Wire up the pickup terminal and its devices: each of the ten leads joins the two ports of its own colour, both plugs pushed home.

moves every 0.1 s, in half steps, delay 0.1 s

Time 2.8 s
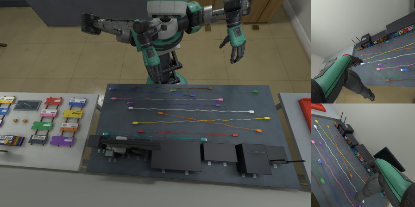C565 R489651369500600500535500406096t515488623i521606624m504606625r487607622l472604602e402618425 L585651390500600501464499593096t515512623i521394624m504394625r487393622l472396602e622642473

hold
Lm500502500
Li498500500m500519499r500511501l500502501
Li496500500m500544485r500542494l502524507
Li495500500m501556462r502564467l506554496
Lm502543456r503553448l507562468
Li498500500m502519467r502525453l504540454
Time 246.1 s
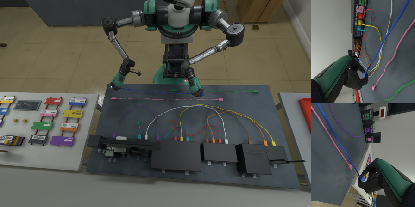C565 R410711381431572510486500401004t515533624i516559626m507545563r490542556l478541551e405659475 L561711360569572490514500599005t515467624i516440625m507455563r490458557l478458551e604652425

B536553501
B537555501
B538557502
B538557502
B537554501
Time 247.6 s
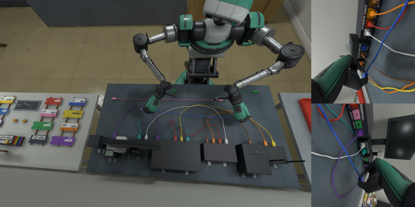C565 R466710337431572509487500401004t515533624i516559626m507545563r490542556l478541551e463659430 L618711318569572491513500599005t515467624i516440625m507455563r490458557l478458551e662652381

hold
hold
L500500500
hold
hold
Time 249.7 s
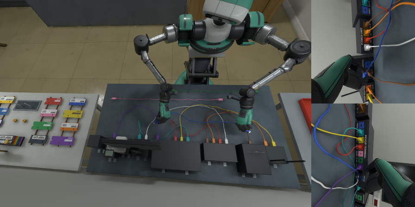C565 R490710315440572464552500414004t516533624i516560626m507545563r490542556l478541551e464659426 L616711301551572452569500573004t515466624i516440625m507455563r490457556l478458551e676652387

R574496480500462498500i502490497 L501498492500536502500i501507498
R575498478500462498500t501511497i502488496 L502498490500534500500i501507498m500500501e525494518
R573498477500462500500t501513496i502487496 L502498490500534500500i501506498e516490513
R573498477500460500500t501511496i501489496 L502498490500536500500e514488512
R574498480500460500500t501513496i502487496 L504498490500536500500t501492498i501508497
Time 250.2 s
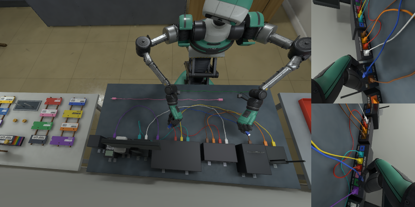C565 R509710309456572446577500437003t516533624i516559626m507545563r490542556l478541551e468657420 L616711298533572439588500548004t515467624i516440625m507455563r490457556l478458551e682652391

R574496480500462500500t501511497i502489497 L504496490500536500500t501490497i501510497
R574498480500462500500t501512496i502487496 L503500492500534500500t502489497i502511497
R573498477500462498500t501514496i502485495 L504498490500534500500t501487496i502513496e500496500
R573498477500462498500t501516495i502484494 L504498488500534500500t501492498i501508498m500500499e510526502
R571498477500462500500t501517494i503482493 L504496488500534500500t501493499i501507498e514552500
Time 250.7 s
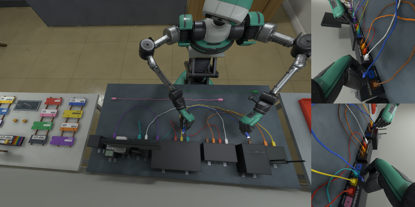C565 R529710303477572435594500466003t516534624i516559626m507545563r490542556l478541551e474655411 L616710295513572432598500519004t515466624i516440625m507455563r490457556l478458551e684649393

R566498478498466500500 L504498490500532500500t501492498i501509497e509554497
R557500483498470500500 L501498492500528500500t501490497i502511496
R540500488500478500500t502517494 L501498496498522500500t501488496i502512496
R525498494500486500500t502515495i503484494r499501499 L500498498498516500500t501489497i501510497
R512498498t501514496i502486495 Lt501494498i501506498
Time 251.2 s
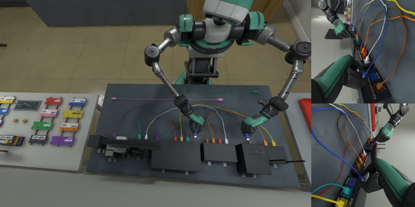C565 R544709297494572431600500491003t515534624i516559626m507545563r490542556l478541551e482660403 L616710293497572431600500495004t515466624i516440625m507455562r490457556l478458551e686660392

Rt501509497i502491497m500501499 Lm500500501
R500498502500498498500t500508498i501492498
Rt501508498m500500501r500500501
R500500500500500500500
hold
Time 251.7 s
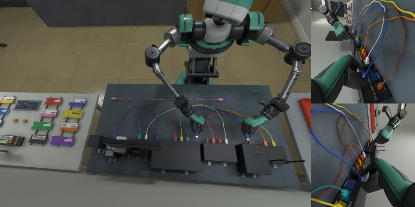C565 R545709297496572431600499494004t515533624i515560626m507545563r490543556l478542551e482662402 L615710292495572431600500493005t515467624i516440625m507455563r490457556l478458551e686661392

hold
R498506500 L498508500502500500500
R496516497 L496518497
R493532495500500498500 L495532495504500501500
R493542495501500496500 L493540493504498501500
